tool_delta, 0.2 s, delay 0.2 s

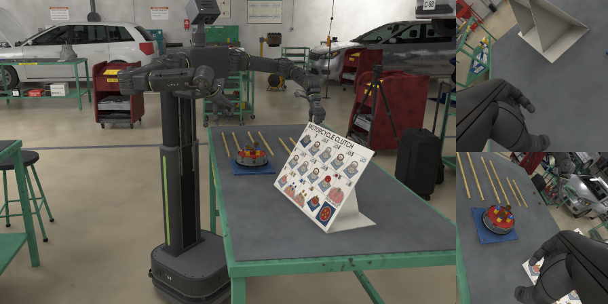R -22 367 1495, -1 100 0, 76 0 65, 21, tips 13 16 104, 13 62 105, 5 36 62, -9 33 56, -18 33 49. L 405 477 1865, -7 99 13, -27 -14 95, 22, tips 13 -15 104, 13 -64 105, 6 -36 62, -8 -34 55, -18 -33 50. Base. Camera 1504, 0 31 95, 100 0 0

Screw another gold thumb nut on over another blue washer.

R501501499500500500500t500500500i500500500m500500500r500500500l500500500 L285624490515504392499t500500500m500500500l500500500 B500500500
